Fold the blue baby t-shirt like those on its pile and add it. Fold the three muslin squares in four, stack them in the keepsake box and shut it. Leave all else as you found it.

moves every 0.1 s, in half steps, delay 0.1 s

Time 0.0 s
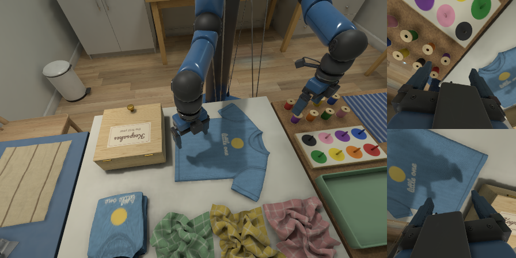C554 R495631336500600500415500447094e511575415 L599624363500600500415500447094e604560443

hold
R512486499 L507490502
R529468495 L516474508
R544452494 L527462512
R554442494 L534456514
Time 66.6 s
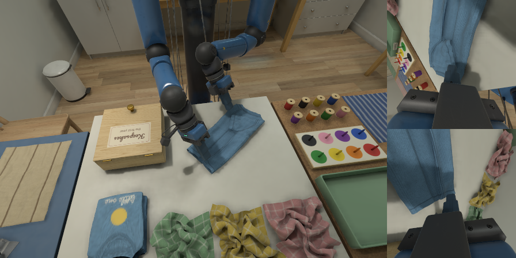C554 R508639322541582461559443443000e461602421 L534638376542582461441557556000e566603454

R494496505506510498510 L503496488507510500510
R489494511513520497508 L506492475513520500508
R485492514515524496500 L509488466516524501500
R484492515515526496510 L510486460516524501508
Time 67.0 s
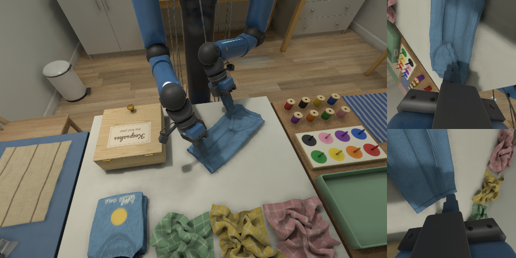C554 R506638323539583461554445436000e461602421 L534637374539584462445554563002e565603453

R481492517516526498500 L511484459516522501500
R480490520518524497507 L512484456517522499507
R481490517518524497500 L512486456517524499500
R481492517516524498504 L510486454516524501503
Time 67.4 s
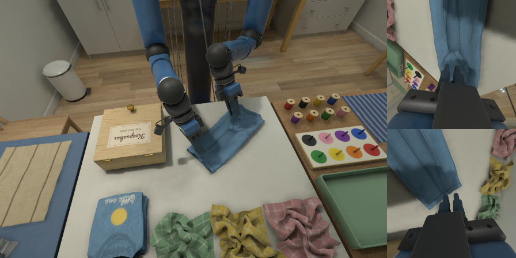C554 R502636327534587465537454419013e461602422 L537633363532589468459543580013e561603448

R483490518515524496500 L510486454516524501500
R486492518515524496503 L510488454516522501503
R488494514516524498500 L507490457517522499500
R493496513516526498500 L507494460516524501503
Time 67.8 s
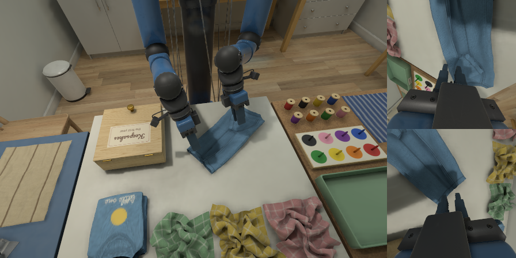C554 R498634331530590470520463409020e460602423 L540631353526593474474533591019e557602438

R496498511516528498500 L502496460514528502500
R497500510514530499504 L495500461514532505500
R499500508513532500500 L484502459513534507500
R500502510511532501500 L474502457512536509504
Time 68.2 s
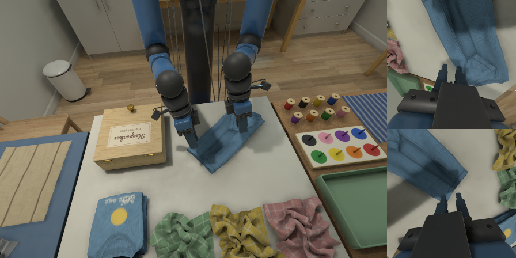C554 R497634333525593474498474404024e461602422 L539631344519596480495521598022e554600428

R500502510513532500500 L465504454512536509500
R499504508513532500505 L459506453513536507500
R499506508513532500500 L454506452513536507500
R499506508513532500500 L452506454512536509504
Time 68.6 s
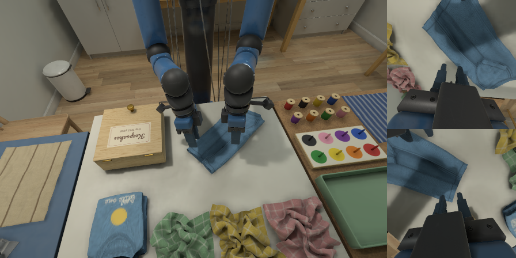C554 R497635335518596477474483405029e462602421 L531632334508599486521512597026e552596417

R500506507513532500500 L450508458512534509500
R500506507513534500504 L451510459512534509503
R499506506511534501500 L454510462512536509500
R499508506511532501500 L459512469512536509500
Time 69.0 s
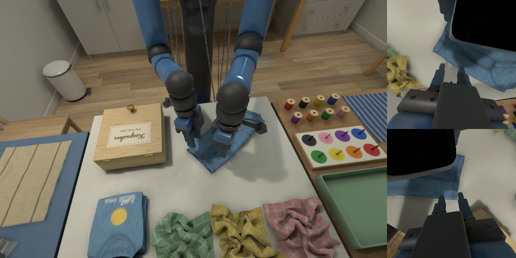C554 R497636337513598483451491413033e463601419 L521634324499600495546505589033e547588404

R500510503513532500500 L466512476512536509500
R500508503513532500503 L474512482512534509503
R500510503510526500500 L484514489510528507500
R500514503507518500500 L494518495506520505500
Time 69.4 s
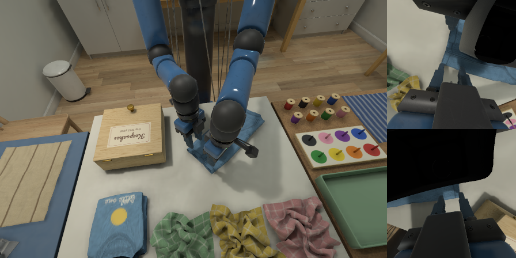C554 R497638337509599489431498427036e464600416 L514637320493600506567500574036e543580393

R500522500506510501500 L499526498502512503500
R500528500 L500534500
R500530500 L500534500500500500500
R500526500 L500528500
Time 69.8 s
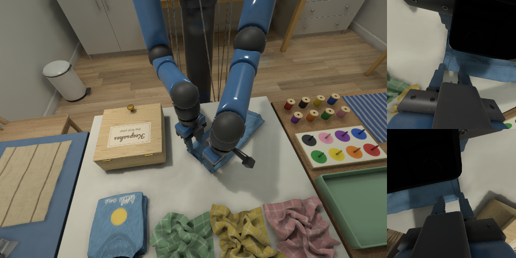C554 R497644337508599492427500432036e465600415 L513643319492599509573500568036e543576390

R500514500 L498516501
hold
hold
hold
R501504502 L505504504
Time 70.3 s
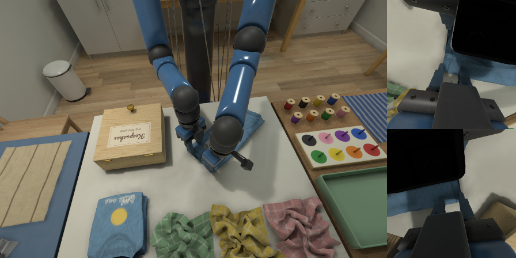C554 R497646337508599492427500432036e464600416 L513646319492599509573500569036e543576389

R502510503 L508510507
R502514503 L505514506
R501514502 L501514502
R500512500 L500512500
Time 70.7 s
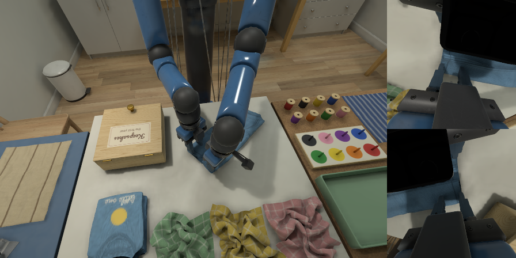C554 R497648338508599492427500432036e464600417 L514648320492599509573500569036e543577390

R500510500 L499508498
L500506500
hold
R500506500500500500500
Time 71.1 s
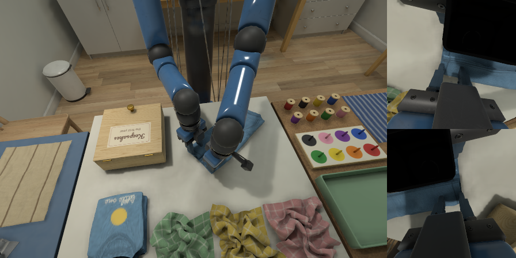C554 R497650338508599491427500432036e464600417 L514650320492599508573500569036e543576389

R500506500500500500490 L500506500500500500490
R500506500500500500490 L500506500500500500490
R500506500500500500490 L500504500500500500490
hold
hold
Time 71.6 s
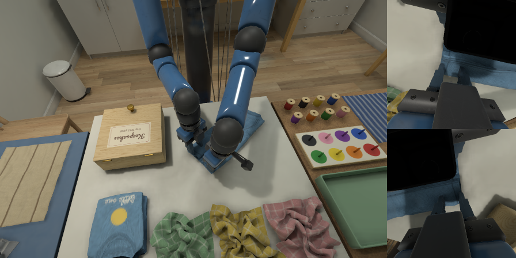C554 R497650338508599491427499432036e464600417 L514650320492599508573500569028e543576390

L500506500502500499497
hold
R498506501502500499497
hold
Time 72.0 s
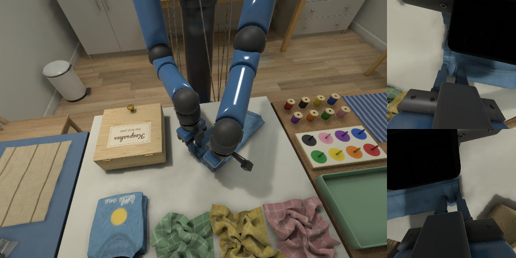C554 R497650338508599491427500432026e464600417 L514650320493599509573500569024e543576389

hold
R500506500501500502496
hold
R500506500500500500490 L501506502500500500490
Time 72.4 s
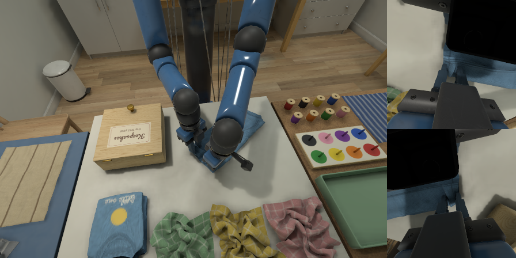C554 R497650337508599491427500432022e464600417 L514650320492599509573500569023e543576389

hold
hold
R498506501
L500506500501500502497
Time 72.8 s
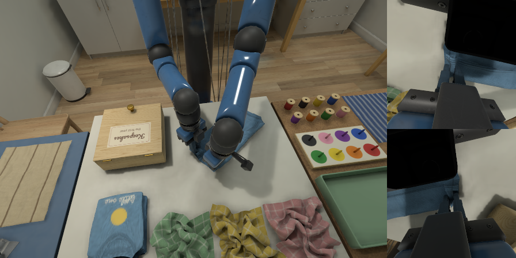C554 R497650337508599490427500432013e464600417 L514650320492599508573500569014e543576389

hold
hold
hold
R500506500503500500494 L501506502500500500494
R500506500503500500494 L501506502500500500494
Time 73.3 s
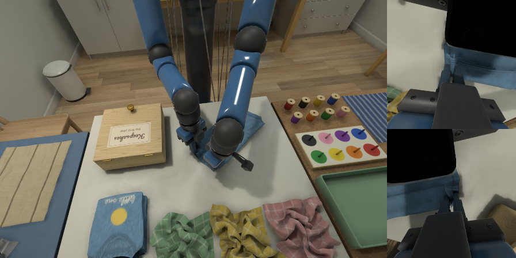C554 R497650338508599490427500432013e464601417 L514650320492599509573500569012e543576389

R498506501501500502494
hold
R500506500500500500500
hold
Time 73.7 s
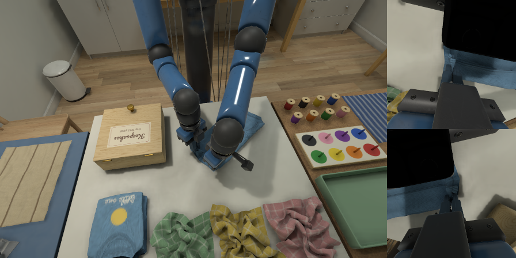C554 R497650338508599491427499432008e464600417 L514650320492599508573500569007e543576389

hold
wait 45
R502494503 L501494502500500500500
R504482505500500503500 L504482505498498501500
R504472505496498505500 L506472505498498504500
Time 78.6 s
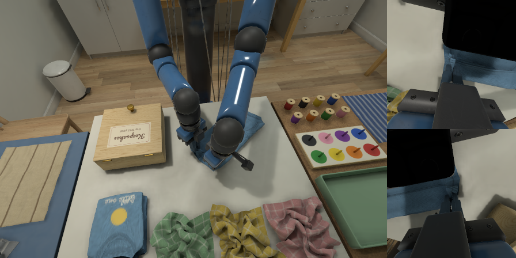C554 R497649338508599491427500432008e464601417 L514649320492599508573501569006e543577390

R506466505495498504500 L509468506496498505500
R508466507494498505500 L510466507494498505500
R509468511493498508500 L512468509492498506500
R511470511492498509500 L514468509492498509500
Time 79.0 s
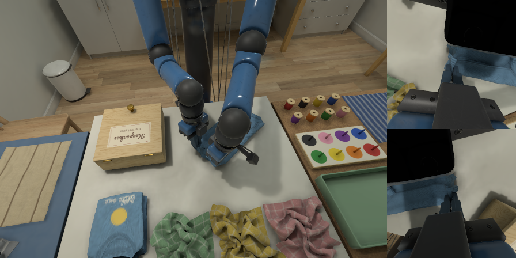C554 R498643339505599488428496431008e465601418 L516644321489599505572504570006e546582395

R511470511492498509500 L517470509492498509500
R510474510492496509500 L516476508492496509500
R507480510493496508500 L510480507493496508500
R505488506495498504500 L505490504496498505500
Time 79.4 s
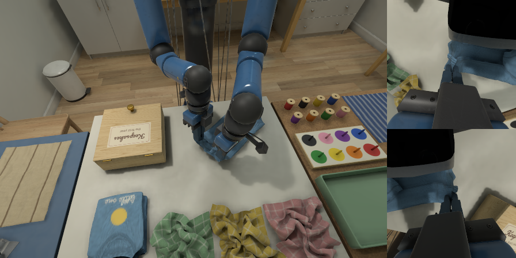C554 R501636341498598481430485430007e466601420 L519636323482598498569514571006e550587401

R501496502 L501496502
hold
hold
hold
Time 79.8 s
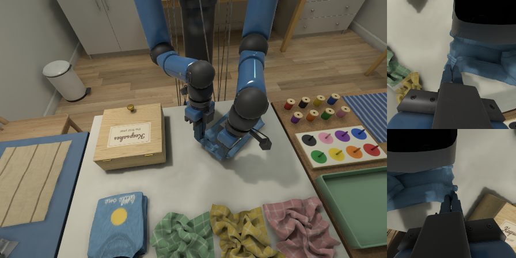C554 R501635342497598479431483430007e466601421 L520635324480598496568517571006e551589403

L500500500
hold
B499501500
B494507500
B486517501
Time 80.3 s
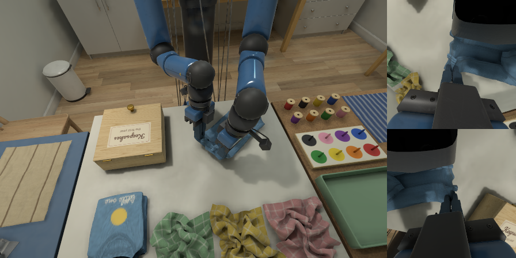C554 R501635342497598479431483429007e466601421 L520635324480598496568517571006e551588403

B478527502
B473532502
B472533502
L502498503498500501500 B475531503
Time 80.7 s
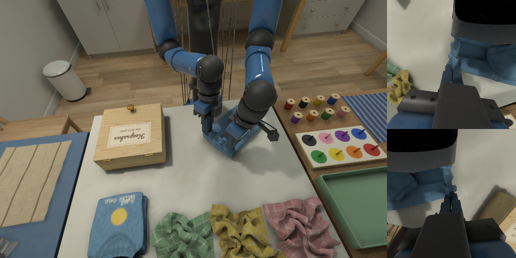C554 R511635351497598480431483429007e475601430 L529635333480598496568517571006e560588412

B481524502
B488515501
hold
hold
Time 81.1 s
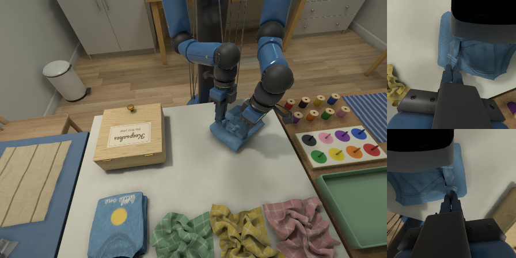C554 R522634363497598479432482429007e485601440 L541635344479598495568518572006e571589424

hold
hold
hold
hold
